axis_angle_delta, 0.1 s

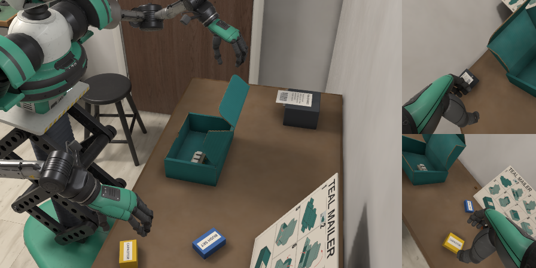R 492 -392 117, -1 0 -100, 89 46 -1, 68, tips 15 5 124, 21 88 126, 4 88 125, -13 89 122, -27 89 109. L 538 270 186, 13 -3 -99, -98 17 -14, 50, tips 15 -14 125, 21 -80 125, 4 -80 125, -13 -80 122, -27 -82 109. Base. Camera 870 -901 861, -27 73 -63, 94 33 -2

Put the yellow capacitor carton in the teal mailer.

right position: -0.1 -0.4 -4.4; rotation: -0.89 -0.12 -0.43 0.2; gripper: 6.8; thumb: 0.0 0.0 0.0; index: 0.0 0.0 0.0; middle: 0.0 0.0 0.0; ring: 0.0 0.0 0.0; little: 0.0 0.2 -0.1
left position: 0.0 0.0 0.0; gripper: 5.0; thumb: 0.0 0.0 -0.1; index: 0.0 0.0 0.0; middle: 0.0 0.0 0.0; ring: 0.0 0.0 0.0; little: -0.1 0.0 0.0
